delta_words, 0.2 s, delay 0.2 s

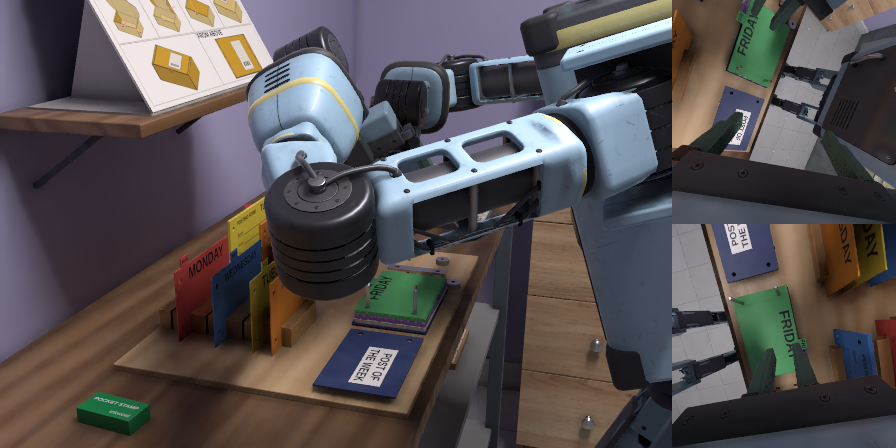R 81 396 1147, -8 97 -23, -95 0 31, 24. L 72 289 977, 49 87 11, 87 -47 -13, 110. Base. Camera 1357, 0 31 95, 100 0 0

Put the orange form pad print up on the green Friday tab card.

R left 6 up 14 away 93 tipnear 17 tipleft 5 close 7 L right 7 up 8 away 40 tipnear 1 cw 5 tipleft 11 B500500500
